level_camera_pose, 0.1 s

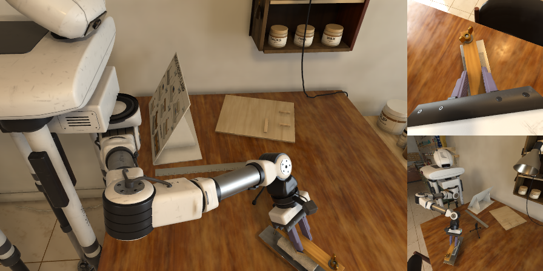R 262 703 408, 39 83 -41, -74 1 -68, 31. Base. Camera 1616, 0 65 76, 100 0 0
R565676352539583459426501432031 B500500500

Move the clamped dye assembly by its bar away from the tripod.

R553675350532582453416501446000
